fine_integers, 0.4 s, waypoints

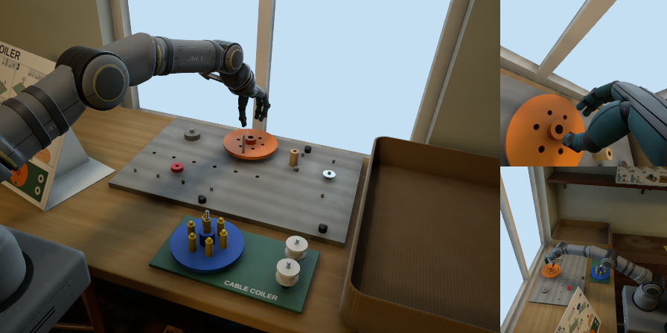R 693 -198 105, 0 0 -100, 90 -43 -1, 38, tips 13 14 105, 20 65 105, 6 65 105. Base. Camera -211 -500 613, 78 26 -56, 34 -94 4
69338,-19810,10478,-26494,-16770,24,3839,1286,1394,10459,2037,6467,10534,553,6520,10527,0,0,0

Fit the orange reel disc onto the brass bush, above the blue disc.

69429,-19703,6966,-26497,-16777,4,3854,1297,1370,10460,2035,6473,10531,549,6481,10522,1,-6,-1
